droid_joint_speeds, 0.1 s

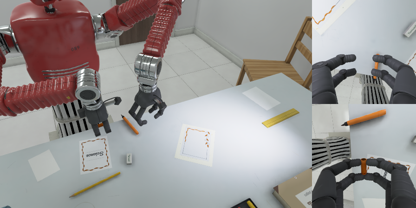R joints 98 8 -77 81 96 -101 73, 510 54 59, -20 7 -98, 98 4 -20, 7, tips 18 -12 130, 18 12 130, -18 6 130, -18 -6 129. L joints -33 147 36 104 -57 61 -34, 544 233 65, 0 0 -100, 20 -98 0, 34, tips 18 25 131, 18 -25 130, -18 -25 131, -18 25 131. Torso joints 239. Camera 1094 -12 675, -67 34 -66, 42 90 3

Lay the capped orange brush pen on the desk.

[-0.03, 0.14, 0.13, -0.17, 0.30, -0.13, 0.32, 1.00, 0.000, 0.000, 0.000, 0.000, 0.000, 0.000, 0.000, 0.000, 0.000, 0.000, 0.000, 0.000, -0.37, 0.01, 0.44, -0.02, -0.31, 0.13, 0.38, 0.73, 0.000, 0.000, 0.000, 0.000, 0.000, 0.000, 0.000, 0.000, 0.000, 0.000, 0.000, 0.000, -0.002]
